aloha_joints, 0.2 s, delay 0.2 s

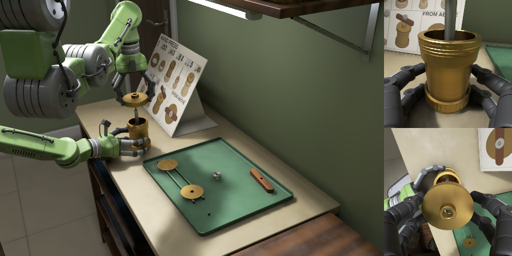R joints -29 -5 80 30 131 132 -165, 484 29 191, 0 0 -100, 83 -56 0, 66, tips 19 -41 147, 18 41 146, -18 41 147, -18 -41 146. L joints -35 -15 -4 84 56 32 26, 484 39 32, 96 -18 -20, -18 -98 1, 65, tips 18 41 147, 18 -40 147, -18 -42 147, -18 42 147. Torso joints 751. Base. Camera -255 -856 683, 66 58 -47, 65 -76 -3
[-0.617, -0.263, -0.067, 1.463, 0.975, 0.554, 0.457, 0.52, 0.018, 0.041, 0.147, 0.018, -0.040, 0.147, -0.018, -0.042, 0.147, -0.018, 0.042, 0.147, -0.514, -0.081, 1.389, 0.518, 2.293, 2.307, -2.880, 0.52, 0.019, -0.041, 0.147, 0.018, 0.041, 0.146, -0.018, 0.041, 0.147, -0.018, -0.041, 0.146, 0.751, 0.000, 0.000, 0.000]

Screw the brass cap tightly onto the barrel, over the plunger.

[-0.618, -0.264, -0.068, 1.464, 0.973, 0.554, 0.458, 0.52, 0.018, 0.041, 0.147, 0.018, -0.040, 0.147, -0.018, -0.002, 0.136, -0.018, 0.002, 0.136, -0.523, -0.038, 1.257, 0.546, 2.371, 2.196, -2.799, 0.40, 0.019, -0.021, 0.143, 0.018, 0.008, 0.139, -0.018, 0.008, 0.139, -0.018, -0.006, 0.138, 0.751, 0.000, 0.000, 0.000]
